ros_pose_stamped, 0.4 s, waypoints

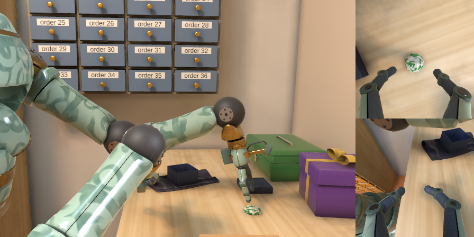R 305 56 72, -11 77 -63, 99 14 0, 26, tips 0 -18 96, 0 18 97. L 536 73 43, 27 -12 -96, -39 -92 0, 50, tips 0 31 96, 0 -30 97. Camera 346 -538 299, 6 99 -16, 100 -6 1
right_pose: {position: {x: 0.3051, y: 0.0564, z: 0.0717}, orientation: {x: -0.592, y: -0.683, z: -0.282, w: 0.322}}
right_gripper: {position: 0.0256}
right_thumb: {thumb_x: 0.0000, thumb_y: -0.0184, thumb_z: 0.0961}
right_index: {index_x: 0.0000, index_y: 0.0181, index_z: 0.0968}
left_pose: {position: {x: 0.5365, y: 0.0728, z: 0.0427}, orientation: {x: 0.969, y: -0.197, z: 0.145, w: 0.030}}
left_gripper: {position: 0.0499}
left_thumb: {thumb_x: 0.0000, thumb_y: 0.0310, thumb_z: 0.0964}
left_index: {index_x: 0.0000, index_y: -0.0298, index_z: 0.0966}

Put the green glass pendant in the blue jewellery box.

right_pose: {position: {x: 0.3052, y: 0.0565, z: 0.0717}, orientation: {x: -0.590, y: -0.681, z: -0.284, w: 0.328}}
right_gripper: {position: 0.0249}
right_thumb: {thumb_x: 0.0000, thumb_y: -0.0189, thumb_z: 0.0960}
right_index: {index_x: 0.0000, index_y: 0.0177, index_z: 0.0968}
left_pose: {position: {x: 0.5432, y: 0.0702, z: 0.0102}, orientation: {x: 0.969, y: -0.197, z: 0.145, w: 0.030}}
left_gripper: {position: 0.0503}
left_thumb: {thumb_x: 0.0000, thumb_y: 0.0313, thumb_z: 0.0962}
left_index: {index_x: 0.0000, index_y: -0.0304, index_z: 0.0966}
